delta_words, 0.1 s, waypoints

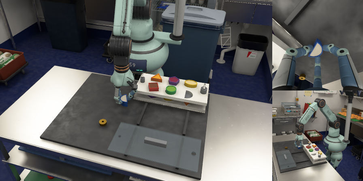R -56 671 817, 0 100 1, -100 0 -8, 30, tips 0 -23 147, 20 12 147, -19 12 147. Base. Camera 711, 0 61 79, 100 0 0

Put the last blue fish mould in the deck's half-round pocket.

R right 11 up 48 near 1 ccw 10 close 15t500508497i490494496m509494496 B500500500
